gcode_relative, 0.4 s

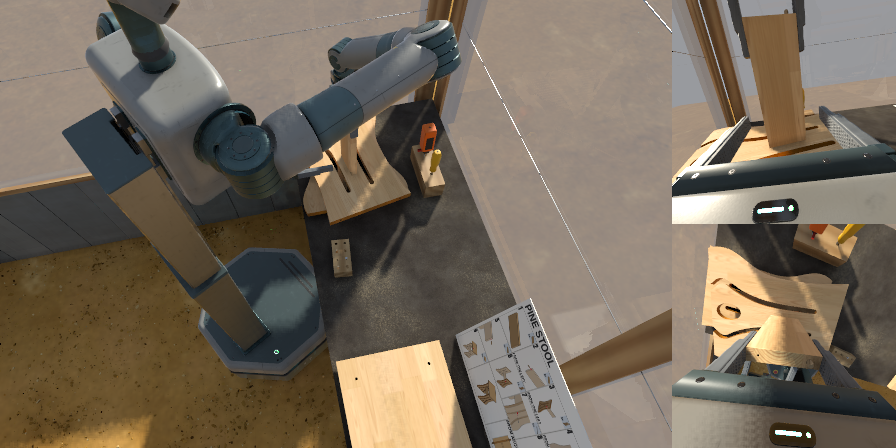R 510 -1 1025, 0 0 -100, -34 -94 0, 100. L 441 35 898, 86 -50 0, -50 -86 1, 128. Base. Camera -110 -730 2099, 29 39 -88, 75 -66 -5

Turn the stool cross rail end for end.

T1 G91 G1 X2.9 Y-3.9 Z-31.4 A0.1 B-0.3 C-5.8 S89.9
T2 G91 G1 X4.5 Y-3.1 Z-2.2
